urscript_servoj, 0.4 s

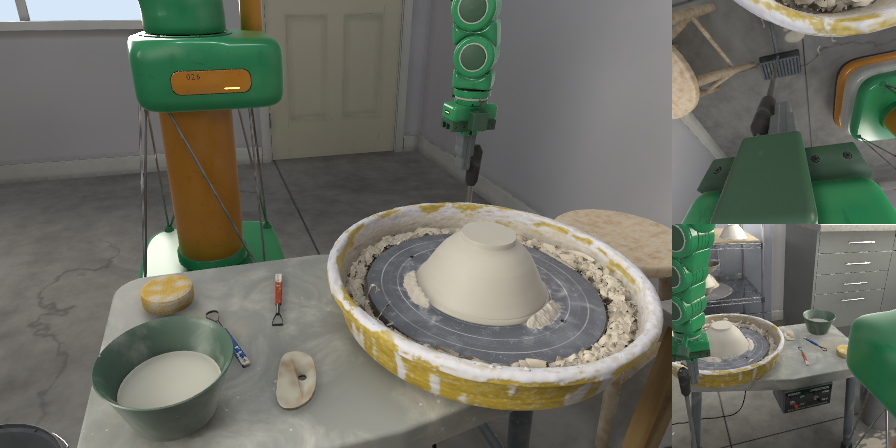R joints -55 20 -6 24 16 8 51, 345 524 637, -1 0 -100, 0 -100 0, 0. Camera 1195 17 966, -86 24 -44, 26 96 1
servoj([-0.9658, 0.3481, -0.1094, 0.4231, 0.2870, 0.1374, 0.8949])
rq_move(255)

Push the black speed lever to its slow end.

servoj([-0.9661, 0.3450, -0.1049, 0.4279, 0.2859, 0.1343, 0.8863])
